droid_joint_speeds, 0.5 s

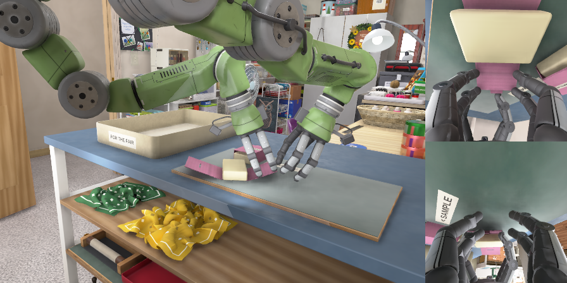R joints -6 31 35 19 150 132 -94, 543 -69 883, -37 27 -89, -59 -81 0, 45, tips 18 -31 147, 18 30 147, -18 30 147, -18 -31 147. L joints -24 -8 33 84 153 103 46, 513 -15 881, 33 -24 -91, 59 81 0, 58, tips 18 37 146, 18 -37 147, -18 -36 146, -18 38 147. Torso joints 764. Base. Camera 15 -522 1117, 54 80 -25, 83 -56 2

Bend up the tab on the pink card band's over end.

[0.00, 0.04, -0.04, 0.00, 0.00, -0.04, 0.02, 0.65, 0.000, 0.000, 0.000, 0.000, 0.000, 0.000, 0.000, 0.000, 0.000, 0.000, 0.001, -0.002, 0.00, 0.00, 0.03, -0.01, -0.04, 0.07, -0.03, 0.33, 0.000, 0.024, 0.000, 0.000, -0.031, 0.001, 0.000, -0.026, 0.000, 0.000, 0.030, -0.003, 0.000, 0.000, 0.000, 0.000]
